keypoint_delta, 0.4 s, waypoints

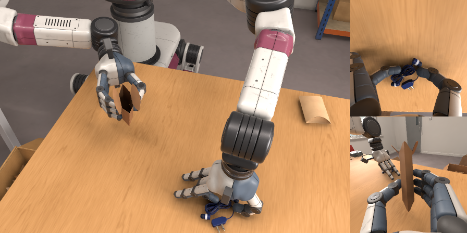R -113 525 522, 30 18 -94, -95 0 -31, 21, tips 0 -21 145, 23 17 146, 0 17 146, -23 17 146. L 105 643 341, -4 100 1, 91 4 -41, 30, tips 0 25 127, 23 -101 131, 0 -23 130, -23 -99 132. Camera 643, 0 73 68, 100 0 0

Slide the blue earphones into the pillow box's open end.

R499500500489500496515500504t500508497i500495499m500497499r500497499 L499502501489500506507500498t500496501i500497497m500506500r500497497
